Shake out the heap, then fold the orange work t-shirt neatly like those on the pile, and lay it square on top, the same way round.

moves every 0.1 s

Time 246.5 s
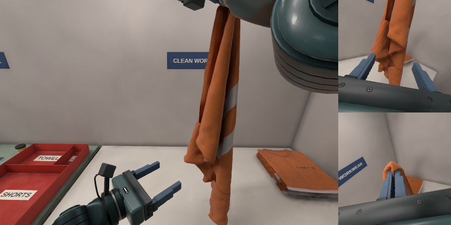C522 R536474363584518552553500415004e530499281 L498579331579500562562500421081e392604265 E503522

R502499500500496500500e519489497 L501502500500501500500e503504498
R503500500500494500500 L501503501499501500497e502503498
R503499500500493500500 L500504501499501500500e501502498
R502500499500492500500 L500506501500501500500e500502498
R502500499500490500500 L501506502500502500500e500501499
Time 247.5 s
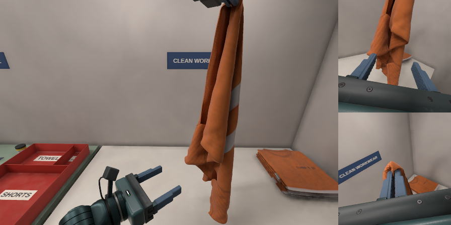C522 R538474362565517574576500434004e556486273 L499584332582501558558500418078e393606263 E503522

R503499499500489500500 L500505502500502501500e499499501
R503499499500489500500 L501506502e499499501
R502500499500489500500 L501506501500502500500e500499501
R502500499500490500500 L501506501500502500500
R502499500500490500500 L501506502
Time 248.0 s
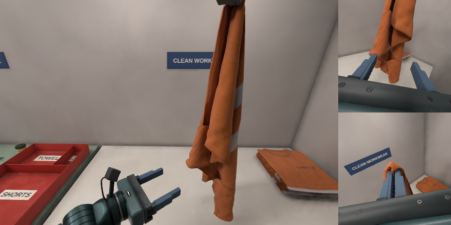C522 R540474362549518585587500450004e568485269 L499587333583502555555500417075e392605264 E503522

R502499499500489500500 L501506502500502500500
R503500499500489500500 L501506501
R503500499500489500500 L501506501499502501497
R502499499500489500500 L501507501499502501497
R502499498500489500500 L500506502
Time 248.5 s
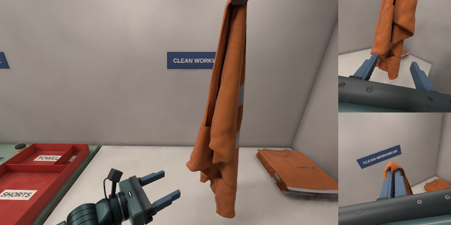C522 R541474361531518593595500468004e580487266 L500590334585503552552500415072e391602266 E503522

R502500498500489500500 L500506502500501500500
R502500498501489500500 L501506502500502500500
R502500499500489500500 L501506501500502500500
R502500499500490500500 L501506501500502500500
R502500498500490500500 L501506501
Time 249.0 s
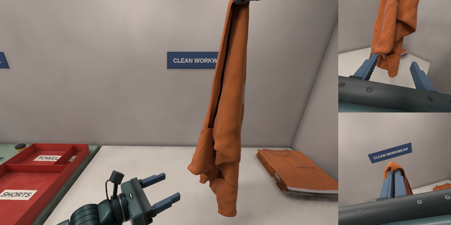C522 R542474360513518598599500487004e591491264 L500594334587503550550500413072e389599268 E503522

R502500498500491500500e515506495 L500505502500501501500
R502500498500492500500 L501505501499502501500
R501499498501493500500 L500504501500501500497
R500499499501494500500 L500503501500501500500
R500500500500496500500 L500502500
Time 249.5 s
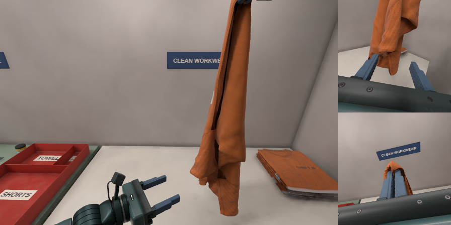C522 R543473359499517599600500501004e597494262 L501596335588503548548500412069e388597270 E503522

R500500500
L500501500
hold
hold
hold
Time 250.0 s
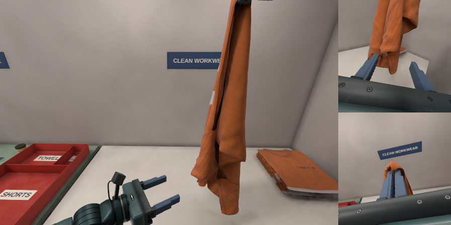C522 R543474359498518598600500502004e598495262 L501596335588503548548500412069e388596271 E503522

hold
hold
hold
hold
hold
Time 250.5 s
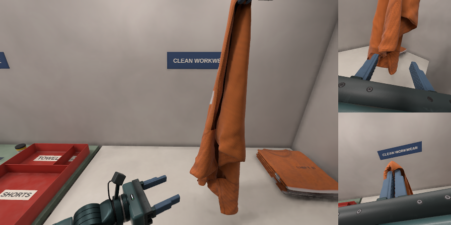C522 R543474359498517598600500502004e598495262 L501596335588503548548500412069e388596271 E503522

hold
hold
hold
hold
hold
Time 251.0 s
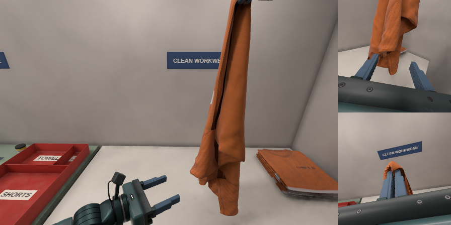C522 R543474359498517598600500502004e598495262 L501596335588503548548500412069e388596271 E503522

hold
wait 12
L506499501500499500503
L512498503500497500506
L518498506501495499500
L522497509501494499503
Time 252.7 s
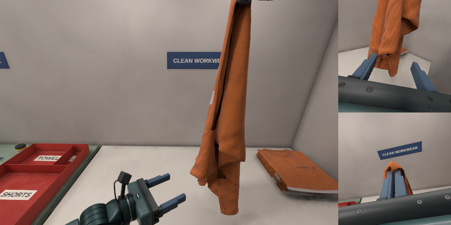C522 R543474359498518598600500502004e598495262 L505596337586503551551500414075e395604269 E503522

L524497511501493499500
L524497513501493499503e548533491
L522498514501493499500e550529489
L521498514501493499500e550524489
L521499514500494499500e548518491
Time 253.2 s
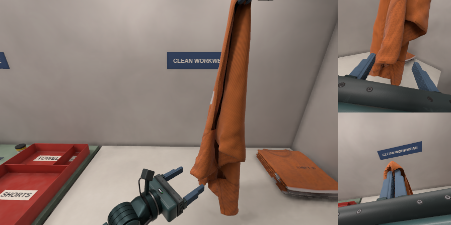C522 R543474359498518598600500502004e598495262 L517595343579500561561500421081e420620265 E503522

L520499515500495500500e545513494
L519499517500496500500e542508498
L518499517500496500500e538504500
L515499515e530501501
L510499511501498500500e521500500
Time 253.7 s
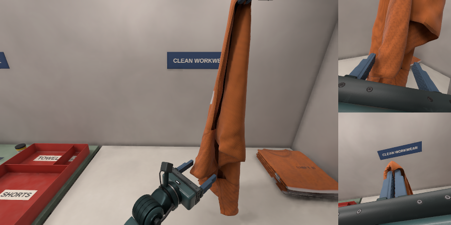C522 R543474359498518598600500502004e598495262 L527595352575500566566500425081e441624264 E503522

L504500506
hold
hold
L500499500500500500491
hold
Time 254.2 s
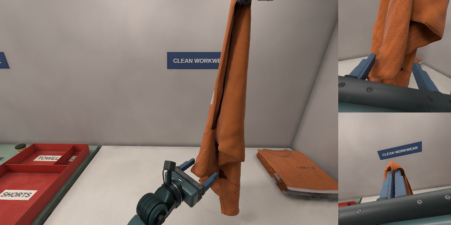C522 R543474359498517598600500502004e598495262 L529595353574500567567500426079e443624264 E503522

hold
L500500500
L500500500500500500490
hold
hold
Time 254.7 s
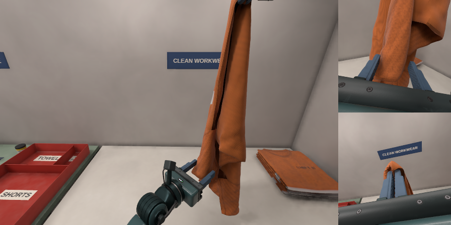C522 R543474359498518598600500502004e598495262 L529595353574500567567500426062e443624264 E503522

hold
L500500500500500500489
hold
L501500501
hold
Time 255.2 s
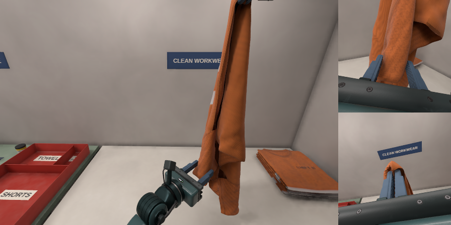C522 R543474359498517598600500502004e598495262 L529595354574500567567500426051e443624264 E503522

hold
L500500499500500500490
hold
L500500500
hold
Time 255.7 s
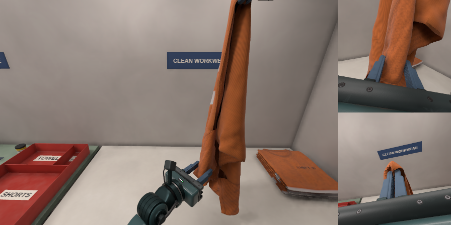C522 R543474359498517598600500502004e598495262 L529595354574500567567500426041e443624264 E503522

L500500501500500500490
hold
hold
hold
L500500500500500500490
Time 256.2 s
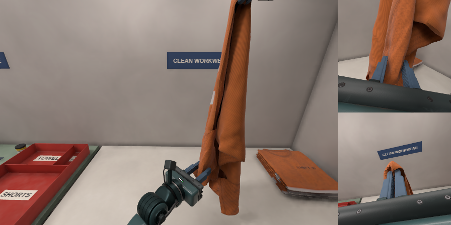C522 R543474359498517598600500502004e598495262 L529595354574500567567500426026e443624264 E503522

hold
L500500500500500500497
hold
L500500500500500500490
hold
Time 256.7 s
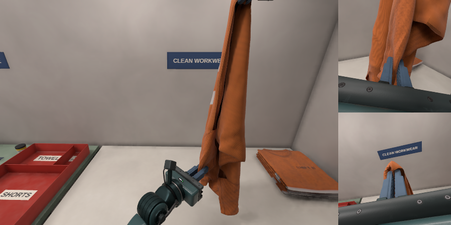C522 R543474359498517598600500502004e598495262 L529595354574500567567500426008e443624264 E503522

hold
hold
L500500500500500500495
hold
L501500500
hold
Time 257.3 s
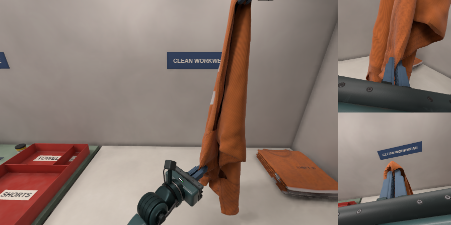C522 R543474359498518598600500502004e598495262 L529595354574500567567500426004e444624264 E503522

hold
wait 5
R501500500 L496498501500500501500
R502501500500499500500 L492496501500500502500
R503502500 L489494501501500504500
R503502500 L486493501501499505500
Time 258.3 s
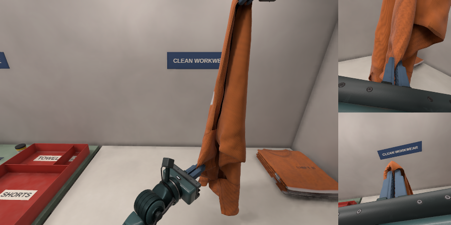C522 R544474359497518598600500503004e599495262 L526593354574502567567503426004e442624265 E503522

R504503500499499500500 L481491501501499507500
R505504500 L477488501502499508500
R507504500499498500500 L474485502502500509500
R508505500 L472483503502500510500
R508506500499498500500 L471482504502499511500
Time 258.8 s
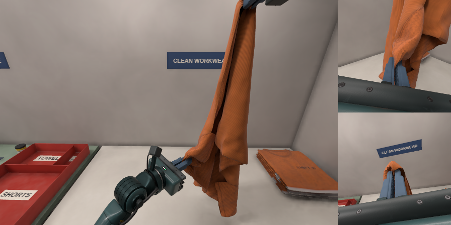C522 R547476360495519598600500505004e602497262 L514586355572511568567515427004e432621270 E503522

R507507501 L471481503502499512500
R507507501499498500500 L472480503502499511500
R507507501 L472480504503499511500
R507507500499498500500 L473479504503499511500
R507508500 L473478504502500512500
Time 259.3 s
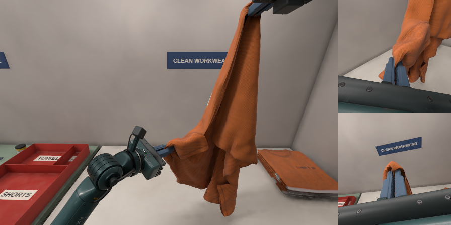C522 R551480360493521597600500507004e606501261 L499576357567522571563532430004e421613279 E503522

R507508501499498500500 L474477504502499512500
R507508501 L475477504502499511500
R507508501499498500500 L476477504502499511500
R507508501 L476476505502499511500
R506508501498498500500 L476475505503499511500
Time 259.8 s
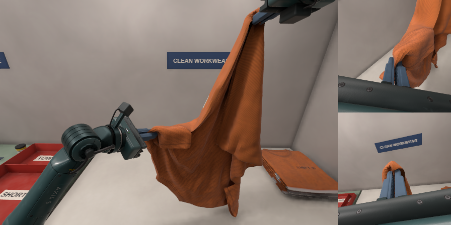C522 R554484360490523597599500510004e609504260 L485563359560533573556547432004e411600289 E503522

R506509501 L477475504503500511500
R507509501499499500500 L478474504502500511500
R507509501499499499500 L479473505502499511500
R506509501499498500500e505504496 L479472505502499512500
R506510501499498500500 L480472505503499512500
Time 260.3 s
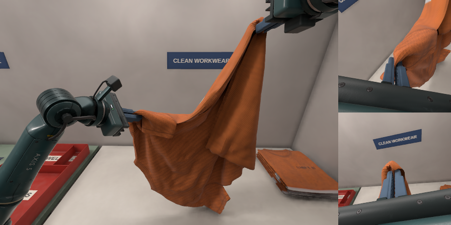C522 R558489361488525596599500512004e612507259 L474549362552541575546560435004e405585297 E503522

R506510501499498500500 L480470505503499511500
R506511502 L480469506502499511500
R506512502499498500500 L480468506502499511500
R505512502 L481468506503499511500
R505512501499498500500 L481466506503499511500
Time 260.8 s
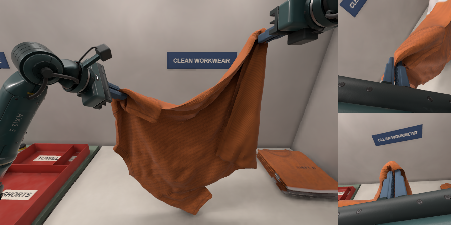C522 R561495362485527595599500515004e615511258 L463532365542547578534571438004e402568302 E503522

R505512501 L482466506502499511500
R506512502499499500500 L482464507502499511500
R506513503498499499500 L483464507503499512500
R505514502498498499500 L484463507503499511500
R505513502499498500500 L485463507503499511500e509467504
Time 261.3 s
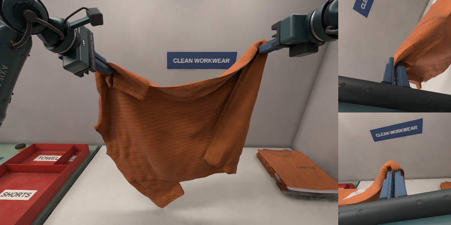C522 R564502363483530594598500518004e618514258 L454513369530552580519579442004e404549305 E503522

R505512502 L487465506503499510500
R504511502499499500500 L489469505502499509500
R503509501 L490474504502499507500
R502507501500499500500 L492478504502499506500
R502506501500499500500 L494484503502500505500
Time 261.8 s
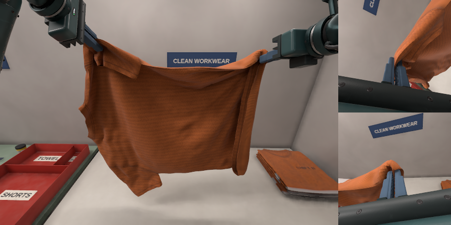C522 R566508364482530593598500519004e620518258 L448499371521553582508583444004e408535305 E503522

R502504500 L496488502501500503500
hold
R500500500 L500498500
hold
hold
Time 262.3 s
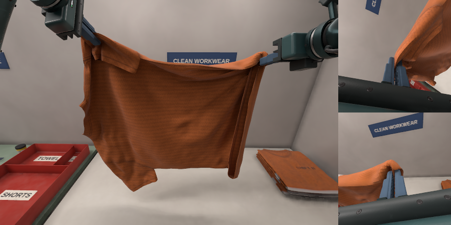C522 R566509364481531593598500520004e621519257 L447496372520553582506583445004e409533305 E503522

L500499500500500501500
hold
hold
hold
hold
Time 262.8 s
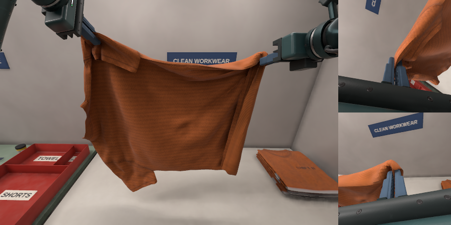C522 R566509364481531593598501520004e620518257 L447495372519553582505583445004e409532305 E503522

hold
hold
hold
hold
hold
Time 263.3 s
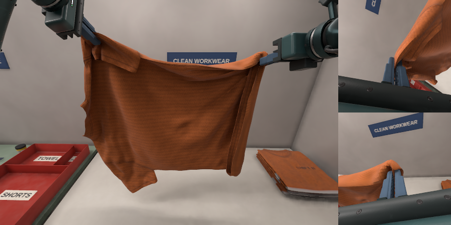C522 R566509364481531593598500520004e620518257 L447495372519553582505583445004e409532305 E503522

hold
hold
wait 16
R499500498498496499500 L500500498
R499500496495492497500 L499500495
R501500494493489496500 L499500493
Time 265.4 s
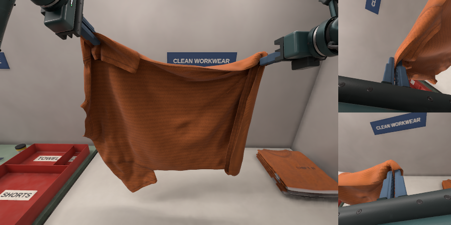C522 R566509363477534591597499525004e621519257 L447496371519553582505583445004e408532305 E503522

R501500492492486495500 L499500491
R500500491491485495500 L499500491
R500500491490484495500 L498500491
R500500491491484495500 L498500491500501500500e491498494
R500500490491484495500 L498500490e490497493
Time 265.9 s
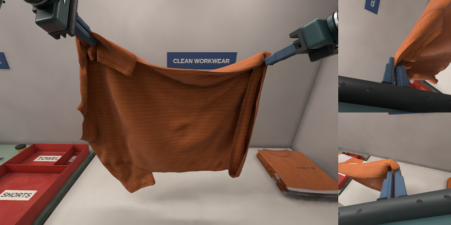C522 R566509359458551575587497550004e620519260 L446496366520553582505583445004e405533303 E503522

R500500490491485495500e492493509 L498499490e492497493
R501499490491485495500 L499499491e491499494
R501499492493487496500 L499500493e492497494
R501498496495490497500 L499498497e494497495
R501487510497495498500 L501486510
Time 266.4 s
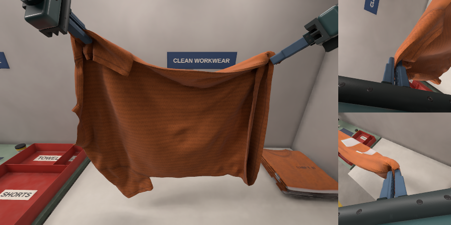C522 R567508355447564556572500570004e615516265 L446495362520553582505584445004e401531300 E503522

R502475524 L501474524
R501470531 L502469530
R500485513 L500486512
R499508484 L499508483
R501522464 L497522464
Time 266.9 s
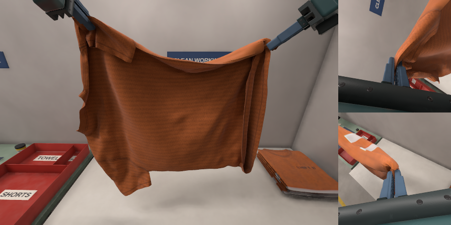C522 R567501361447565554571500570004e607511271 L446488368520553582505583445004e407524300 E503522

R500525459 L498525460e469519488
R499526461 L498527462e467514482
R497527462 L498529463e467512478
R498520470 L498522470e477508483
R500510484 L499511484
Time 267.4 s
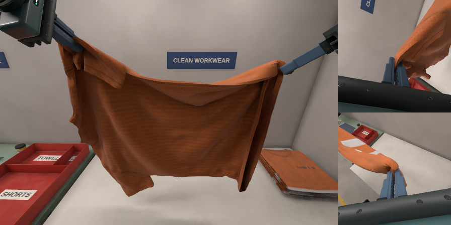C522 R566514341447564555571499570004e623522256 L445500349520552583505584446004e391532293 E503522

R501497505 L501497505
R501485525 L502485525
R501476536 L502476536
R502474538e472477529 L502473538
R502473538e467477529 L502472537
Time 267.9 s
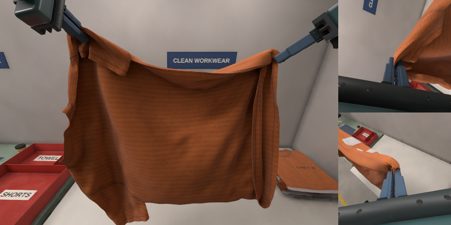C522 R567506353446565554571500571004e615515265 L446493360520554582504583444004e398526296 E503522

R502473538 L502471537
R502478532 L501477532
R501488518 L500487518
R500500499 L499499499
R500513479 L499512478
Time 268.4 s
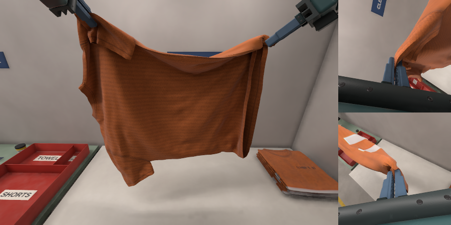C522 R567498365447565554571500570004e602508275 L446485372520553582504583445004e407519298 E503522

R500521466 L499522466
R499525461 L498527462
R498526460 L498528462
R498527461 L497527462
R498524465 L498525465
